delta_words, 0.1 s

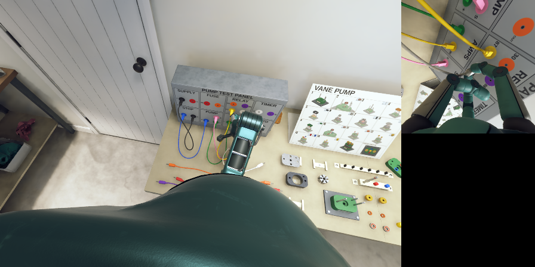R 176 686 452, 16 60 79, 12 -80 59, 20, tips 0 29 106, 12 7 150, -10 6 149. Base. Head 18 61. Camera 1713, 0 87 49, 100 0 0

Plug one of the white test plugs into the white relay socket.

R right 1 away 6 close 15t500500500i483490488m516491489 B500500500 E499500
